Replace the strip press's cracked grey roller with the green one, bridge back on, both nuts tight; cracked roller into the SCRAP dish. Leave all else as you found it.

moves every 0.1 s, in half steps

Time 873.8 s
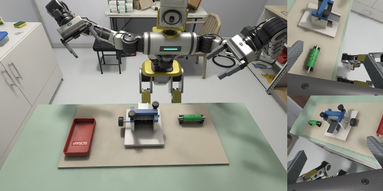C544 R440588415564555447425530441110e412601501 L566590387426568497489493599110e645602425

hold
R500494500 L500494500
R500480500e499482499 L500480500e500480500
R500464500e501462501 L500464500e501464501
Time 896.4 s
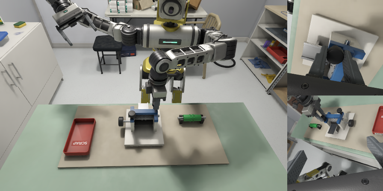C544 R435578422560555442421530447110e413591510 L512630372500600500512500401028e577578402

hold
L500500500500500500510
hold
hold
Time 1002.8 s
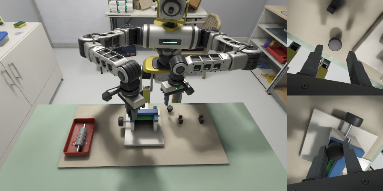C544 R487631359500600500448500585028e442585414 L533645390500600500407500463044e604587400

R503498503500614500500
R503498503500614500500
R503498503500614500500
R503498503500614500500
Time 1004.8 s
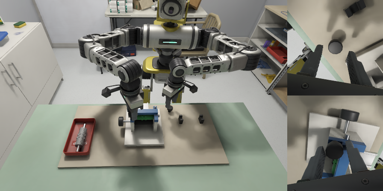C544 R487630359500600501448500585038e442586414 L533649390500600500436500424044e604588400

R500500500500388500500 L500520500500444500500
R500500500499388501500 L500522500500452500500
R500500500500388500500 L500524500500462500500
R500500500500388500500 L500524500500470500500
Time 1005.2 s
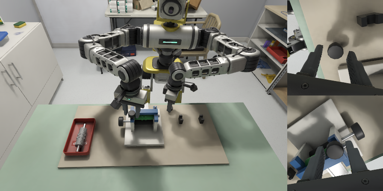C544 R487630359500600500402500519038e442586414 L533654390500600500464500407044e604589399

R500500500500386500500 L500524500500474500500
R500500500500386500500 L500520500500478500500
R500500500500388500500 L500512500500486500500
R500500500500388500500 L500506500500492500500
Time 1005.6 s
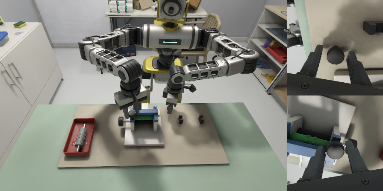C544 R487630359500600500414500449038e442588413 L533657390501600500476500403044e604591399

R500500500500388500500
R500500500500388500500
R500500500500388500500
R500500500501388501500 L500500500
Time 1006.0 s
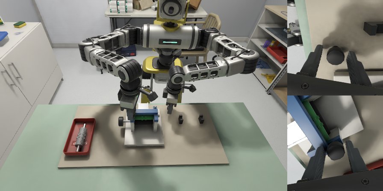C544 R487630359500600500478500402038e442589413 L533657390500600500478500402044e604591399

R500500500501388501500
R500500500500388500500e500498500
R500500500501386499500
R500500500501386499500
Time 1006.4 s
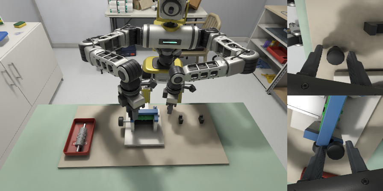C544 R487630359500600500565500424038e442589413 L533658390501600500478500403044e604591399

R500500500500388500500
R500500500500388500500
R500500500500388500500
R500500500500412500500
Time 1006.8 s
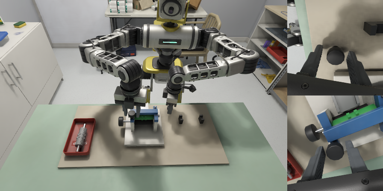C544 R487630359500600500600500495038e442590413 L533657390501600500478500403044e604591399

R500500500500456500500
hold
hold
R500500500500500500462 L500500500500500500460
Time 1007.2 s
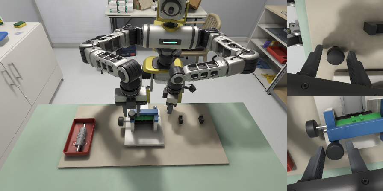C544 R487630359500600500600500506038e442591413 L533657390501600500478500403044e604591399

L500500500500500500460
L500500500500500500470
hold
R500500500500508500500
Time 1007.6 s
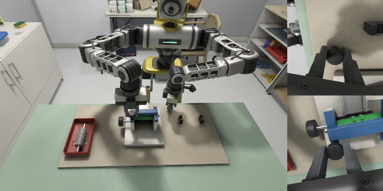C544 R487630359500600500600500505028e442591413 L533657390501600500478500403028e604591399

R500500500500546500500
R500500500500588500500
R500500500500608500500
R500500500500612500500e500488503
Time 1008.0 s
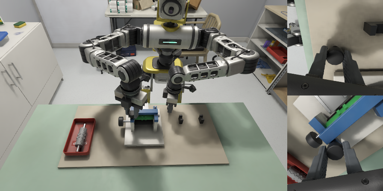C544 R488630359500600500584500446028e442590413 L533658390501600500478500403028e604591399

R500500500500612500500
R500500500500614500500
R499500501500614500500 L500496500
R499500501500612500500 L500490500
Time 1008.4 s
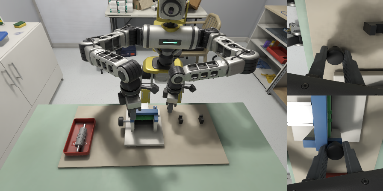C544 R488630359500600500517500401028e442589413 L533657390500600500478500402028e604591399

R499500501500612500500 L500480500
R499500501500612500500 L499470501
R499500501499612501500 L499460501
R499500501499614501500 L500452500e503468506
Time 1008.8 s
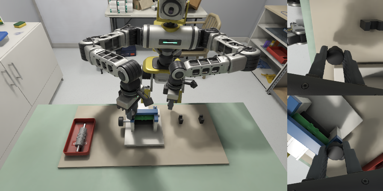C544 R488630359500600500448500414028e442588413 L533651390500600500478500403028e604588400

R499500501500614500500 L500446500
R500500503501612501500 L500446500
R500500503501612501500 L500448500
R500500503501612501500 L500446500
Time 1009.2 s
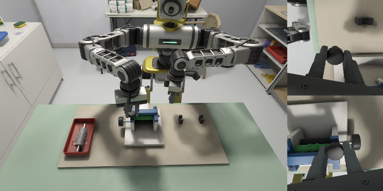C544 R487630358500600500400500491028e442587413 L533639390500600500478500403028e604582401

R500500503500612500500 L501448501
R500500503500612500500 L500448500
R500498503501612501500e501490501 L500454500
R501498504501612501500 L499460501
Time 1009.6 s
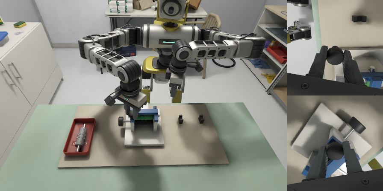C544 R487631359500600500425500567028e442586414 L533628390500600500478500402028e604577402

R501498504500612500500 L499474501
R503498503500612500500 L500484500
R503498503500614500500 L500492500
R503498503500614500500e501484504
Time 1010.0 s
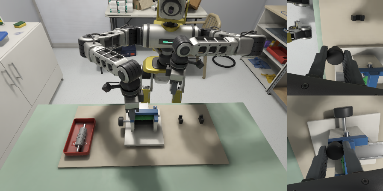C544 R487631359500600500497500600029e442585414 L533625390501600500478500403028e604575403

R501498501500616500500
R499498501500610500500
R497498503500572500500
R500500503501530499500
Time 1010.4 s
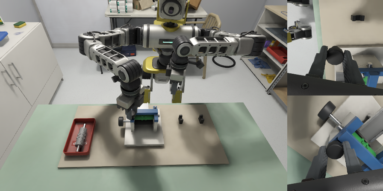C544 R487630359500600499554501584029e442583415 L533625390500600500478500403028e604575403

R500500503
hold
R500500503503504500522
hold
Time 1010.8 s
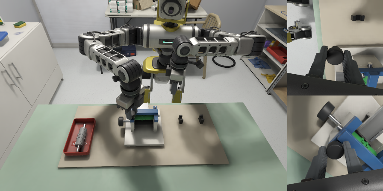C544 R487630359500600500555500583046e442583415 L533625390501600500478500403028e604575403

hold
R500500500500500500500
R500498500
R500492500
R499482499
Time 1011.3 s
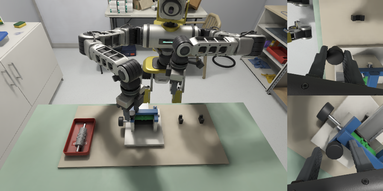C544 R487630359500600500555500583050e442582415 L533625390501600500478500403028e604575403

R496468498499498501500
R490456498496492501500
R472456496490476504500 L490498492500496500500
R451464490484462506500 L478496482500490500500
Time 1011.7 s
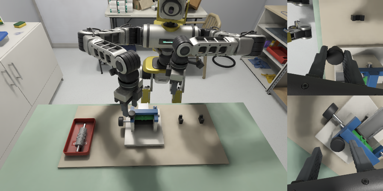C544 R486623359499600498552502586050e441579416 L533625390500600500478500402028e603575403

R427476485475446511500 L459494467500482500500
R413486481469432517500 L443492452499476501500
R405490481468426524500 L434494441499472501500
R402492481469426528500 L432498440500470500500
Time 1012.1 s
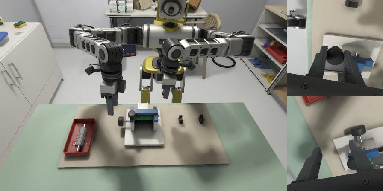C544 R467618355493596474503526596050e429580426 L521623380500600500495500400028e590575402

R412492483473434530500 L445508450500474500500
R424494485477444529500 L458514465497482500500
R448496490485460525500 L477516480497490500500
R468498494491476517500 L491512490
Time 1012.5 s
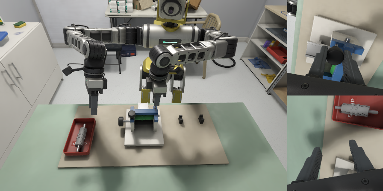C544 R451617352489589455459537583050e419584436 L512626372501600500509500400028e577577402

R485498498494488508500 L499508496
hold
hold
R501500499 L500500500
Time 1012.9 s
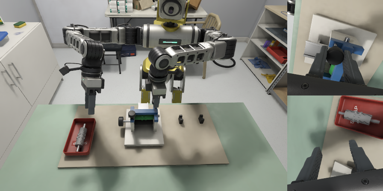C544 R449616352488587452453538580050e418585438 L512627372500600500509500400028e577578402

L500500500501498501500
L500502500500494500500
L503502500500490500500
L503504500500492500500
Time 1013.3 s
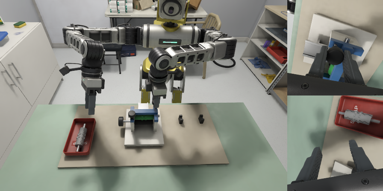C544 R449616352488587452453538580050e418585438 L512627372500600500513500401028e577578402

L503506500
L500508500
L500510500
L500512500
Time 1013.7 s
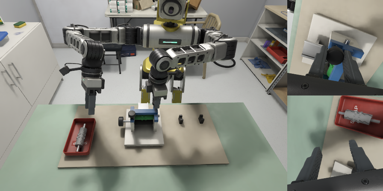C544 R449616352488587452453538580050e418585438 L512629372500600500515500401028e578578402

L500512500
hold
hold
L500502500500546500500
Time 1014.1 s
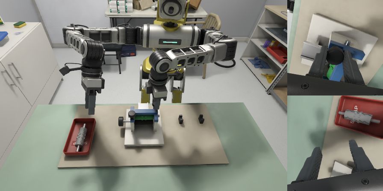C544 R449616352488587452453538580050e418585438 L512630372500600500515500401028e578579402

L500502500500592500500
L500502500500612500500
L500502500500616500500
L500502500500616500500
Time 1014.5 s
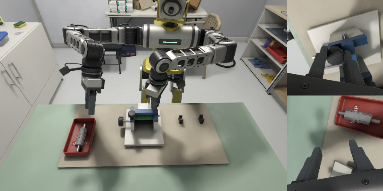C544 R449616352488587452453538580050e418585438 L512630372500600500445500417028e578581401

L500502500500616500500
L500502500500616500500
L501502501500614500500
L501502501500614500500
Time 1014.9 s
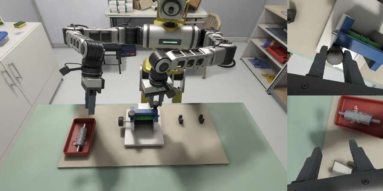C544 R449616352488587452453538580050e418585438 L512630372500600500401500486028e578583400

L501502501500614500500
L501502501500614500500
L501502501500614500500
L501502501500616500500
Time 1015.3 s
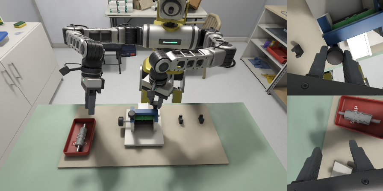C544 R449616352488587452453538580050e418585438 L512630372500600500423500564028e578584400

L501502501501616499500
L501502501501614499500
L501502501501614499500
L503502500501614499500
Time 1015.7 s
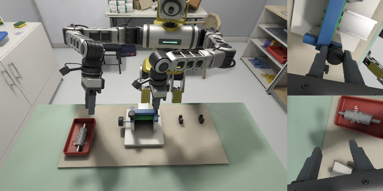C544 R449616352488587452453538580050e418585438 L512630372500600500496500600028e578586400

L503502500500614500500
L503502500500614500500
L503502500501614499500
L503502500501614499500
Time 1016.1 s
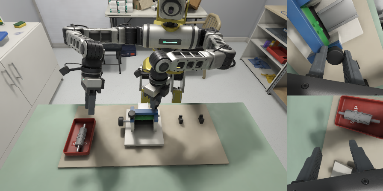C544 R449616352488587452453538580050e418585438 L512630372500600500572500570028e578587400

L501502499500614500500
L501502499500614500500
L501502499500614500500
L501502499500614500500
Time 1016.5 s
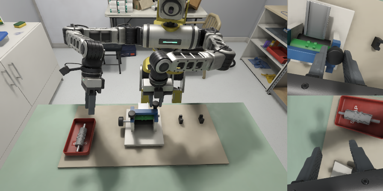C544 R449616352488587452453538580050e418585438 L512630372500600500600500494028e578588399

L501502499500614500500
L500502500500616500500
L500502500500608500500
L500502500500568500500
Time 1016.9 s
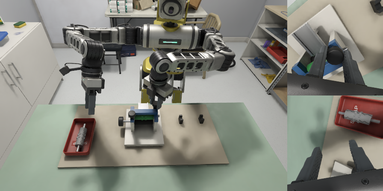C544 R449616352488587452453538580050e418585438 L512630372500600500570500429028e578589399

hold
L500502500500504500500
hold
hold
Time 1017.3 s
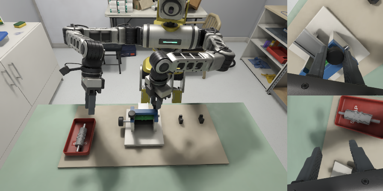C544 R449616352488587452453538580050e418585438 L512630372500600500554500416028e578589399

L500502500500500500510
hold
L500500500
hold
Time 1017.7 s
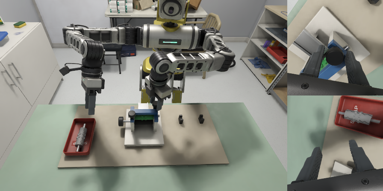C544 R449616352488587452453538580050e418585438 L512631372500600500554500416038e578589399

L500498500500492500500
L500500500500452500500
L500500500500410500500
L500500500500390500500
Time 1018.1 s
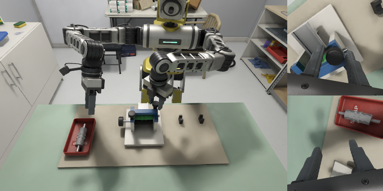C544 R449616352488587452453538580050e418585438 L512630372500600500579500438038e578589399

L500500500500386500500
L500500500500386500500
L500500500500386500500
L500500500500386500500
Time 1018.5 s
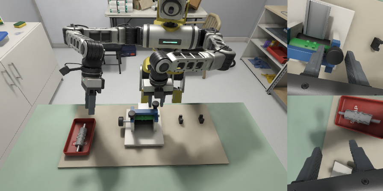C544 R449616352488587452453538580050e418585438 L512630372500600500599500517038e578588399

L500500500500386500500
L500500500500386500500
L500500500500386500500
L500500500500386500500
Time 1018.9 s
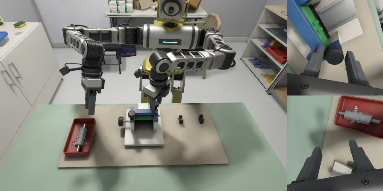C544 R449616352488587452453538580050e418585438 L512630372500600500562500578038e578587400

L500500500500386500500
L500500500500386500500
L500500500500386500500
L500500500500386500500
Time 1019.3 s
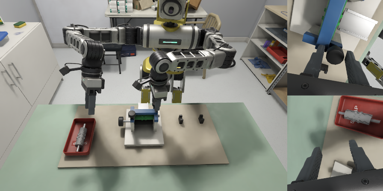C544 R449616352488587452453538580050e418585438 L512630372500600500474500596038e578586400

L500500500500386500500
L500500500500386500500
L500500500500386500500
L500500500500386500500
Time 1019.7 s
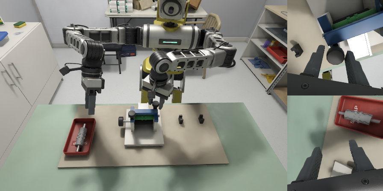C544 R449616352488587452453538580050e418585438 L512630372500600500411500545038e578584400

L500500500500386500500
L500500500500386500500
L500500500500386500500
L500500500500386500500
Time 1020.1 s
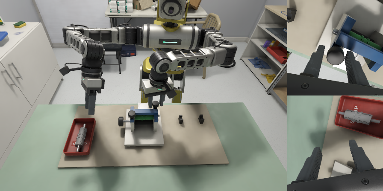C544 R449616352488587452453538580050e418585438 L512630372500600500407500464038e578583400

L500500500500392500500
L500500500500432500500
L500500500500474500500
hold
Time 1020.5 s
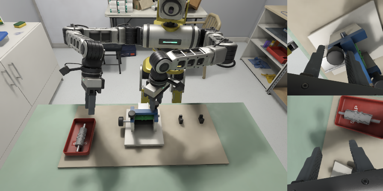C544 R449616352488587452453538580050e418585438 L512630372500600500437500423038e578582401

hold
L500500500501502499462
hold
L499500501500500500500
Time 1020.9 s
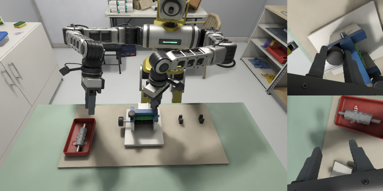C544 R449616352488587452453538580050e418585438 L512630372500600500436500423028e578582401

hold
L499500501500508500500
L500500500500548500500
L500500500500588500500
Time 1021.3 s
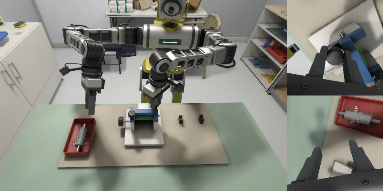C544 R449616352488587452453538580050e418585438 L512630372500600500426500432028e578582401

L499500501500608500500
L500500503500614500500
L501500501500616500500
L501500501500614500500
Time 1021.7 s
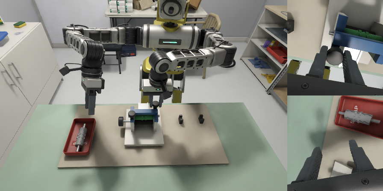C544 R449616352488587452453538580050e418585438 L512630372500600500400500507028e578584400

L501500501500614500500
L501500501501614499500
L501500501501614499500
L501500501500614500500
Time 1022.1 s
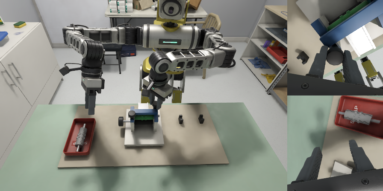C544 R449616352488587452453538580050e418585438 L512630372500600500438500579028e578585400

L501500501500616500500
L501500501501614499500
L503500500501614499500
L503500500500614500500
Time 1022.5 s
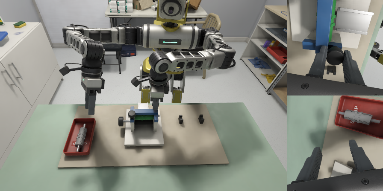C544 R449616352488587452453538580050e418585438 L512630372500600500517500599028e577587400

L503500500500614500500
L503500500500614500500
L503500500500614500500
L501498499500614500500
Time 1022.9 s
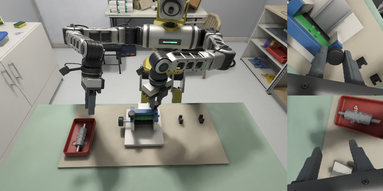C544 R449616352488587452453538580050e418585438 L512630372500600500585500553028e578588399

L501498499500614500500
L501498499500614500500
L501498499500614500500
L501498499500614500500
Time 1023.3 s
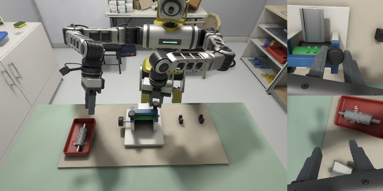C544 R449616352488587452453538580050e418585438 L512630372500600500599500483028e578589399

L501498499500614500500
L500498500500606500500
L500498500500568500500
L500498500500526500500
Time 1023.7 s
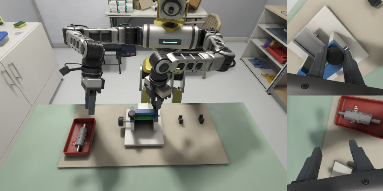C544 R449616352488587452453538580050e418585438 L512630372500600500556500417028e578589399

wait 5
L500496500
hold
hold
L500496500500500500510
hold
